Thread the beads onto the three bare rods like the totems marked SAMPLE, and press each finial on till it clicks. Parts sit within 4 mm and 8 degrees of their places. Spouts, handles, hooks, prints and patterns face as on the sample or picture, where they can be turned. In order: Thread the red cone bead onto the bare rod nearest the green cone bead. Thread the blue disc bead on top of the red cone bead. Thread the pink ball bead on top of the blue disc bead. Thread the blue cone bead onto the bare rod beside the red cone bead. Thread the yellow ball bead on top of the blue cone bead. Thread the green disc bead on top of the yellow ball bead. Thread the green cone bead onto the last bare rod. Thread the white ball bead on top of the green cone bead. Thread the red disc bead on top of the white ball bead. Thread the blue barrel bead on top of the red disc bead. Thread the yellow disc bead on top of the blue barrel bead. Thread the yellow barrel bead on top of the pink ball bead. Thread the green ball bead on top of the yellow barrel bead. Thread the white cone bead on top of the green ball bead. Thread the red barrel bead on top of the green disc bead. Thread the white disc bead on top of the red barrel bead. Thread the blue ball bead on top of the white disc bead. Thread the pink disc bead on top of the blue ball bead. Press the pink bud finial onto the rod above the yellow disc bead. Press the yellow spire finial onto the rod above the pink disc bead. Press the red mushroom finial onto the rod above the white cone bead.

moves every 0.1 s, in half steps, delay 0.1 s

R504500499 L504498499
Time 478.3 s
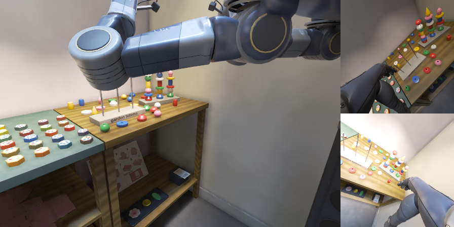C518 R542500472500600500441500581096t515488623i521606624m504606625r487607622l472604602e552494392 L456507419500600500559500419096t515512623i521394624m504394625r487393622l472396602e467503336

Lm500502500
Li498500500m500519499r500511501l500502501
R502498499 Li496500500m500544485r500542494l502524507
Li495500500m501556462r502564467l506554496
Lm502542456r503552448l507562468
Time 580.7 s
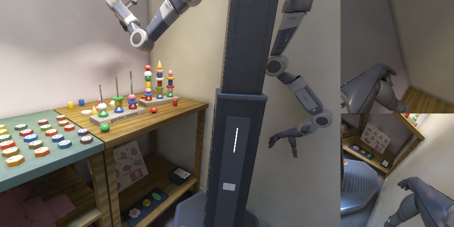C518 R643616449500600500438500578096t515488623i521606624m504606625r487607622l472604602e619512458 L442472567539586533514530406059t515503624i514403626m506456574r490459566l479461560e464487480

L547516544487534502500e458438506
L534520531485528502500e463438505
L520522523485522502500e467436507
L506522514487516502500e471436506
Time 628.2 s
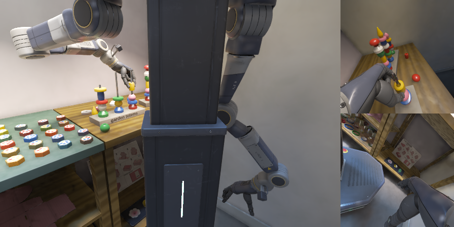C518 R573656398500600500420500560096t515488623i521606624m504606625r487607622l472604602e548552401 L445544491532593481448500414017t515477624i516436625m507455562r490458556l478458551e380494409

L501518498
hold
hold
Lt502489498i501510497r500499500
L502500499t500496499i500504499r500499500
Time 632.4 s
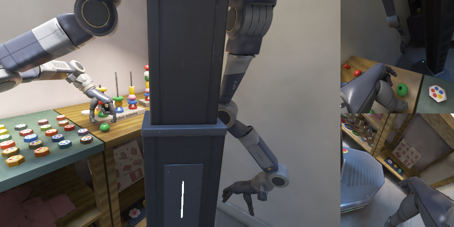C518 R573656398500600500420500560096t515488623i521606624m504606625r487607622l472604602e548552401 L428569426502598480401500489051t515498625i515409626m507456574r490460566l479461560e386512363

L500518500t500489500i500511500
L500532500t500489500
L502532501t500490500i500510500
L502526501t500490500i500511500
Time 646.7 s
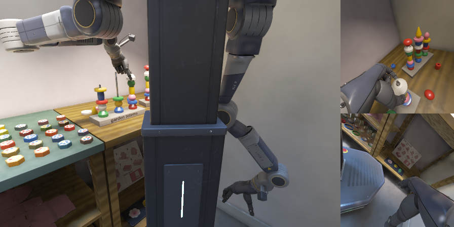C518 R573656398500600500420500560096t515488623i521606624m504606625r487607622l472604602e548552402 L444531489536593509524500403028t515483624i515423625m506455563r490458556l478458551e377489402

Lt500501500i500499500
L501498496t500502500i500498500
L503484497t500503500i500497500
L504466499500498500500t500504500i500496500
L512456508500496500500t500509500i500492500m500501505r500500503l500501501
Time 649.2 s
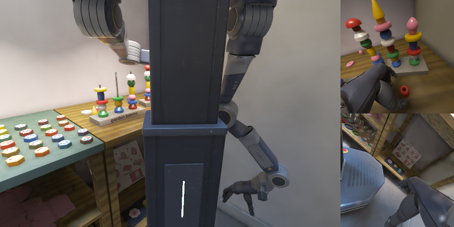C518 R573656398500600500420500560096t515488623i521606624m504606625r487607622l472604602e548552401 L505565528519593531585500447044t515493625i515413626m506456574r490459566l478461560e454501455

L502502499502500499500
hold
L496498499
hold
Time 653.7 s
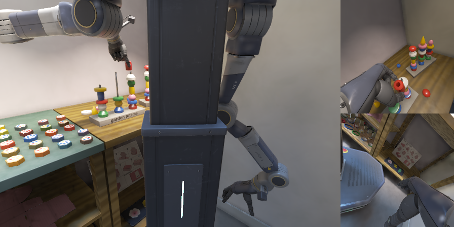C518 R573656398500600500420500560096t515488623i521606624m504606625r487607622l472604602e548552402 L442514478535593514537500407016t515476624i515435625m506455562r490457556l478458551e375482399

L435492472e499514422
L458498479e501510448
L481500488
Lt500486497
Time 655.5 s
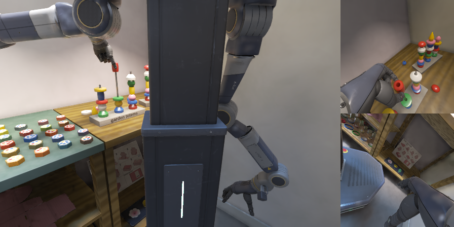C518 R573656398500600500420500560096t515488623i521606624m504606625r487607622l472604602e548552402 L430516473535593514537500407016t514476624i515435625m506455562r490457556l478458551e375488380

L501552496e506526487
L501570498
L501586498
L501586498
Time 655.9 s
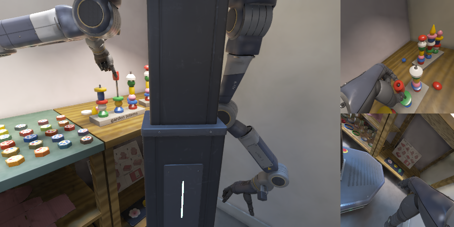C518 R573656398500600500420500560096t515488623i521606624m504606625r487607622l472604602e548552402 L430528473535593514537500407016t514476624i515435625m506455562r490457556l478458551e376495377

L501576496e517542484
L503558497e512528489
L501536498
L501516498
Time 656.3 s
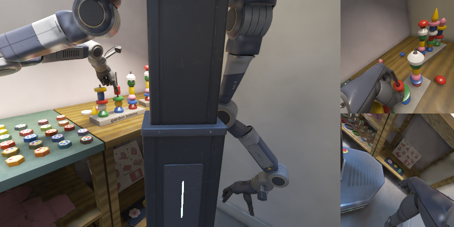C518 R573656398500600500420500560096t515488623i521606624m504606625r487607622l472604602e548552402 L430545473535593514537500407016t514476624i515435625m506455562r490457556l478458551e380505374

hold
hold
hold
Lt501493499i501507499
L501500498t500499500i500501500
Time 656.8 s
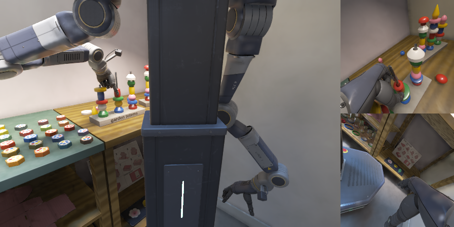C518 R573656398500600500420500560096t515488623i521606624m504606625r487607622l472604602e548552402 L430547473535593514537500407016t514476624i515435625m506455562r490457556l478458551e380506373

Lt500501500i500499500
L501498496t500503500i500498500
L496486493t500504500i500496500
L488470490t500508500i500491500m500501503r500501502l500501501
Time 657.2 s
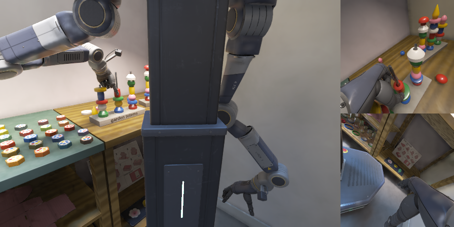C518 R573656398500600500420500560096t515488623i521606624m504606625r487607622l472604602e548552402 L429548473535593514537500407019t514478624i515433625m506455562r490457556l478458551e380506373

L478460491t500515500i500483500m500501506r500503503l501503503
L469460499500502500500t500521500i500477500m500500507r500502506l501502505
L453466517500504500500t501519500i500479500m500500506r500501504
L436474531500504500500m500500506r500500503e488462505
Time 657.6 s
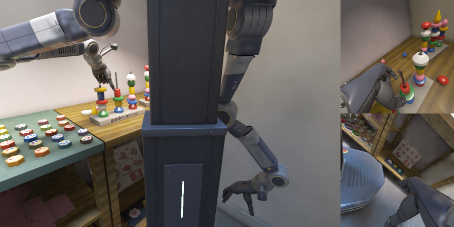C518 R573656398500600500420500560096t515488623i521606624m504606625r487607622l472604602e548552402 L425540472535593514537500407041t514492625i515416626m506456568r490460559l479461554e379500371

L421484534500506500500r500500502l500499503e491468503
L413492530502506501500r500500502e495480503
L418502521502504501500m500500501r500500502l500500503
L426512515500504500500r500500502
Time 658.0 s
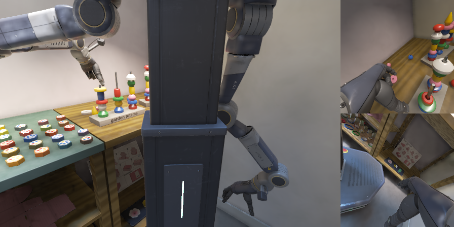C518 R573656398500600500420500560096t515488623i521606624m504606625r487607622l472604602e548552401 L408537479536593512533500405060t515504624i515403626m506456573r490460563l479460557e377494372

L440522511500504500500r500500502
L450532508499504502500r500500502
L456544506501504502500
L460556507502504501500e508530509
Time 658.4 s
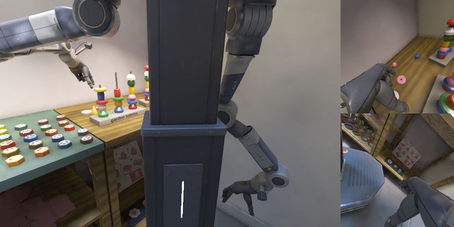C518 R573656398500600500420500560096t515488623i521606624m504606625r487607622l472604602e548552402 L394542482536593511530500404060t515504624i515403626m506456574r490460565l478461559e377497373

L465572506500504500500e510536514
L465584504500506500500e514544517
L470588503e516546517
L474582503499504502500
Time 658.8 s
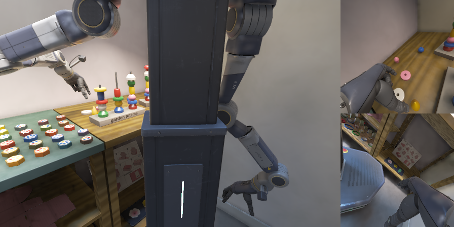C518 R573656398500600500420500560096t515488623i521606624m504606625r487607622l472604602e548552402 L385557484537592510526500403060t515504624i515403626m506456574r490460566l479461559e380505376

L483562501
L489540501
L496518499
hold
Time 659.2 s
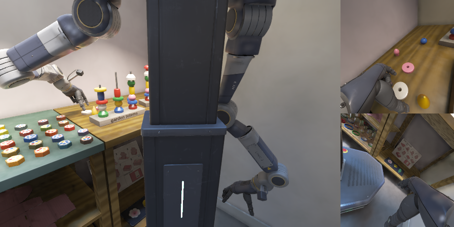C518 R573656399500600500420500560096t515488623i521606624m504606625r487607622l472604602e548552402 L381572485537593509524500403060t515504624i515403626m506456574r490460566l479461559e383513379

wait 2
L501498498
hold
L501506498t500492500i500507500
L500522500502500501500t500488500i500511500
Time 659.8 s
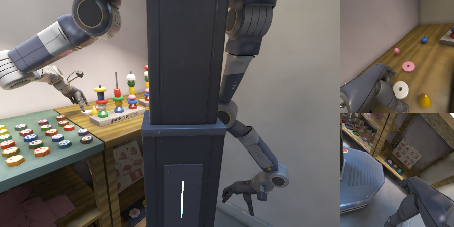C518 R573656398500600500420500560096t515488623i521606624m504606625r487607622l472604602e548552402 L380572485536593509524500403060t515504624i515403626m506456574r490460566l479461559e383513379

L499530502t500489500i500510500
L502526501t500489500i500510500
L502516499t500489500i500510500
L501506498t500490500i500510500
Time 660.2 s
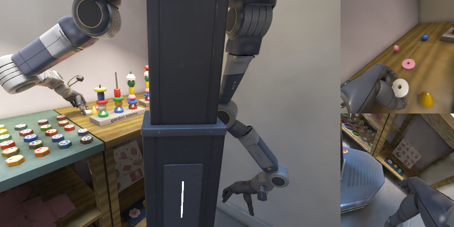C518 R573656398500600500420500560096t515488623i521606624m504606625r487607622l472604602e548552402 L380578485536593509524500403041t515492625i515415626m506456574r490460566l479461559e385517380

L501500498t500499500i501501500
L502500499t500494499i501506499m500500499r500500498l500500499
Lt500488498i501513498m500500497r500500497l501500497
Lt500485498i501516498
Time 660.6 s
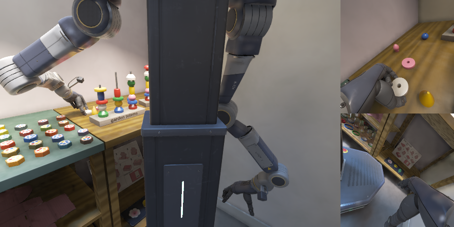C518 R573656398500600500420500560096t515488623i521606624m504606625r487607622l472604602e548552402 L380579485536593509524501403034t515487625i515420626m506456574r490460566l478461559e385517381

Lt501481497i502518497m500500497r500500497
L502490499t501481497m500500497r500500497l500500498e494490498
L502476499m500500497l500500498e491482495
L502452499m500500497r500500497l500499498e488476492
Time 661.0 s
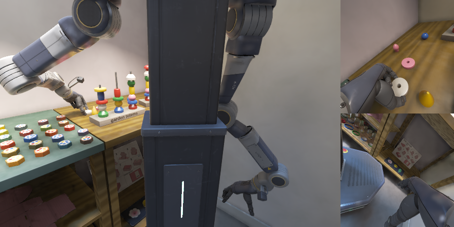C518 R573656398500600500420500560096t515488623i521606624m504606625r487607622l472604602e548552402 L380579485536593509524500403032t515486624i515421625m506456570r491460562l479461556e385516381

L506428500e481466492
L510410503i501518497m500500497r500499497l500499498e478456491
L515402500500496500500e478450489
L523402499500492500500e481448486
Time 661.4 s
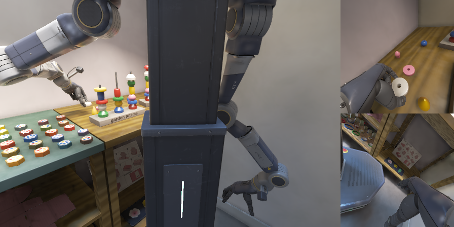C518 R573656398500600500420500560096t515488623i521606624m504606625r487607622l472604602e548552402 L381565486536593509524501403032t515486624i515421625m506456567r491460559l479460554e381509379

L531408495500490500500m500499498r499499498l500499498e484450485
L541412489500488500500e485448481
L553416485501486498500e487448479
L563420479501486498500m500500499r500498499e491450481
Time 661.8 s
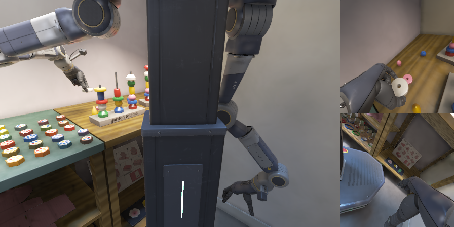C518 R573656398500600500420500560096t515488623i521606624m504606625r487607622l472604602e548552402 L387545485535593512532501405033t515486624i515421625m506455564r490459556l478459551e377498375

L570424477500486500500e493452483
L574430477500486500500e494452494
L577434475499486498500
L580440476499488498500
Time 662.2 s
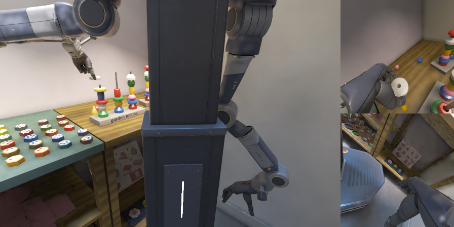C518 R573656398500600500420500560096t515488623i521606624m504606625r487607622l472604602e548552402 L402528480533593516542501409033t515486624i515421625m506455563r490457556l478458551e375487372

L585444476501490498500
L583454475500494500500e495462524
L577470475e496466528
L565488478e497482524
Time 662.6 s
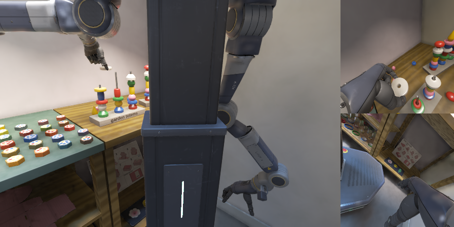C518 R573656399500600500420500560096t515488623i521606624m504606625r487607622l472604602e548552402 L419516475532593519548501412033t515486624i515421625m506455563r490457556l478458551e374478375

L547502483501500498500e500494521
L529506488e499500510
Le500502506
L503500497
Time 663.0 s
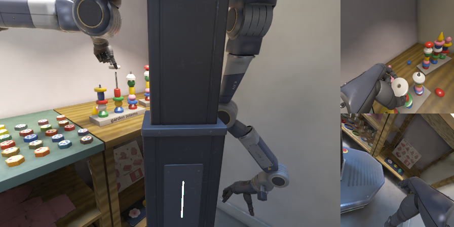C518 R573656399500600500420500560096t515488623i521606624m504606625r487607622l472604602e548552402 L430516472532593519549501413033t515486624i515421625m506455563r490457556l478458551e374476379

hold
hold
L502508501
L501518502
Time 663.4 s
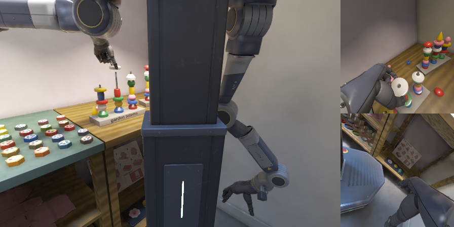C518 R573656398500600500420500560096t515488623i521606624m504606625r487607622l472604602e548552402 L430516472533593519548500413033t515486624i515421625m506455563r490457556l478458551e374476379

L500524500
L501528498
L501538498
L501550498
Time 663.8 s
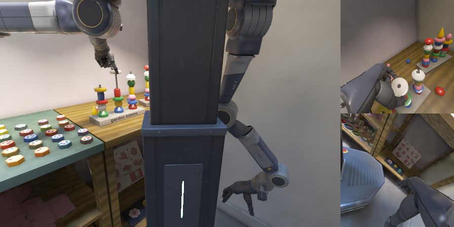C518 R573656398500600500420500560096t515488623i521606624m504606625r487607622l472604602e548552402 L430523472533593518548500412033t515486624i515421625m506455563r490457556l478458551e374480380

L501564498e504538495
L501568496e506540494
L503554497500500500500e506536495
L503536497e505526497
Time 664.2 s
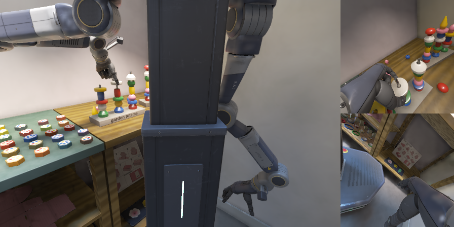C518 R573656398500600500420500560096t515488623i521606624m504606625r487607622l472604602e548552401 L430537472533593518548500412033t515486624i515421625m506455563r490457556l478458551e375489379

L501518496
hold
hold
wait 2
L502500499t501486498i501513498
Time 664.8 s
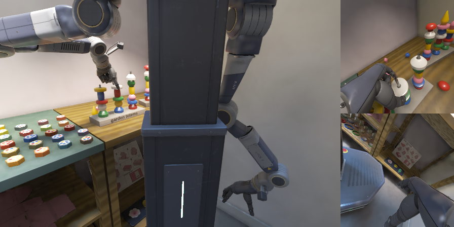C518 R573656398500600500420500560096t515488623i521606624m504606625r487607622l472604602e548552401 L430540472533593518548500412033t515486624i515421625m506455563r490457556l478458551e376492378

Lt500495500i500505500
L501500498t500501500i500499500
L499498498t500502500i500498500
L487490488501500498500t500503500i500497500
L473480479t500504500i500496500
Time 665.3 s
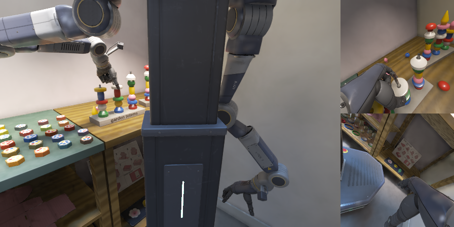C518 R573656398500600500420500560096t515488623i521606624m504606625r487607622l472604602e548552401 L430540472533593518548500412035t515487624i514419625m506455563r490457556l478458551e376492378

L454472480503500497500t500510500i501490500m500501505r500502504l500502504
L437472487504500495500m500502507l500501503e507458437
L420476507504500493500t500506500m500501509r500502507l501502506e506458454
L411482525505500491500e503466476
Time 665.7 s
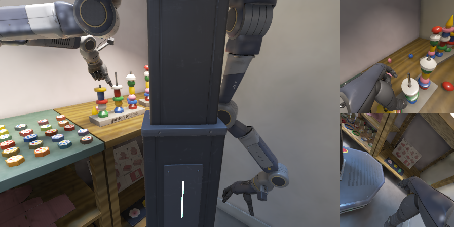C518 R573656398500600500420500560096t515488623i521606624m504606625r487607622l472604602e548552401 L420535469536591520548500413047t515496624i515411625m506456567r490459559l478460554e376486366

L406488540505500491500m500499504r500500504l500500503
L409492552507500492500r500500502l500500502
L421496560507500490500r500500502l500500502
L433502563505500489500m500500501r500500502
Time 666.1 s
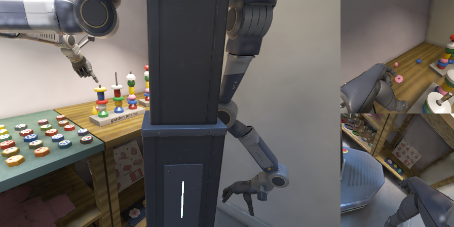C518 R573656398500600500420500560096t515488623i521606624m504606625r487607622l472604602e548552402 L400532478542588523548500412050t515498624i515409625m506456573r490459564l478460558e376482365

L451508565505500491500e493530556
L467512565506500494500e495524557
L488516565506500495500
L505518566504498493500
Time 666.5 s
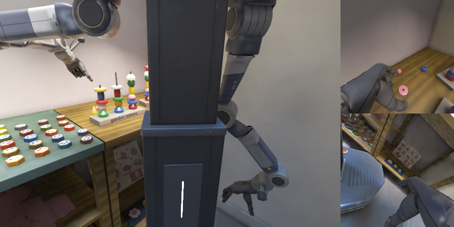C518 R573656398500600500420500560096t515488623i521606624m504606625r487607622l472604602e548552402 L389534493548583526548500412050t515498624i515409625m506456574r490459566l478461559e375489377

L523522568504498493500
L537530570506500494500
L551534574507500492500e514524571
L561536575505498491500
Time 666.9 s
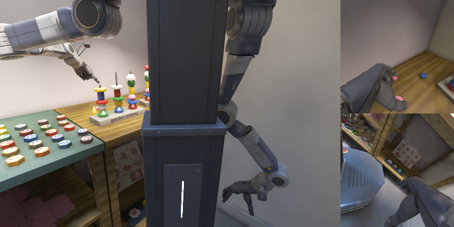C518 R573656398500600500420500560096t515488623i521606624m504606625r487607622l472604602e548552402 L393539508553580529548500412050t515498624i515409625m506456574r490459566l478461559e376495391

L570538574504498493500
L573540570506500494500
L573540568e533518577
L574542566
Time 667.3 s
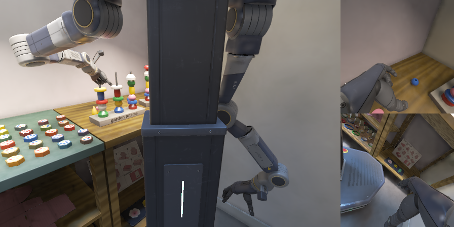C518 R573656398500600500420500560096t515488623i521606624m504606625r487607622l472604602e548552401 L407548525558575532548500412050t515498624i515409625m506456574r490459566l478461559e382501408

L574542566
L570546565500498500500
L552550562
L535552557
